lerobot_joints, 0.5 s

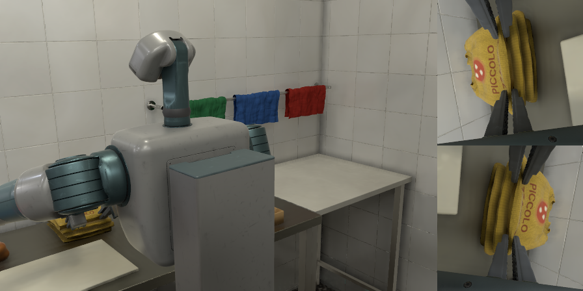R joints 73 27 -97 108 19 -75 3, 718 -64 74, 77 8 -64, 64 -1 77, 9. L joints 70 28 -93 108 19 -73 -1, 721 62 75, 76 -10 -64, -64 2 -77, 9. Torso joints 813. Base. Camera -773 527 710, 77 -60 -24, -62 -78 -2
{"right_j1.pos": 72.5, "right_j2.pos": 27.5, "right_j3.pos": -96.9, "right_j4.pos": 108.0, "right_j5.pos": 19.0, "right_j6.pos": -74.6, "right_j7.pos": 3.2, "right_grip.pos": 7, "left_j1.pos": 70.1, "left_j2.pos": 28.3, "left_j3.pos": -93.4, "left_j4.pos": 107.8, "left_j5.pos": 18.6, "left_j6.pos": -73.1, "left_j7.pos": -1.4, "left_grip.pos": 7, "t1.pos": 813.1, "forward.pos": 0.0, "left.pos": 0.0, "turn_left.pos": 0.0}

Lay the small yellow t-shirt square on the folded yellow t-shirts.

{"right_j1.pos": 71.2, "right_j2.pos": 27.8, "right_j3.pos": -97.5, "right_j4.pos": 110.9, "right_j5.pos": 14.4, "right_j6.pos": -77.4, "right_j7.pos": 5.3, "right_grip.pos": 6, "left_j1.pos": 68.7, "left_j2.pos": 29.0, "left_j3.pos": -94.0, "left_j4.pos": 110.9, "left_j5.pos": 13.6, "left_j6.pos": -75.2, "left_j7.pos": 0.8, "left_grip.pos": 6, "t1.pos": 813.2, "forward.pos": 0.0, "left.pos": 0.0, "turn_left.pos": 0.0}
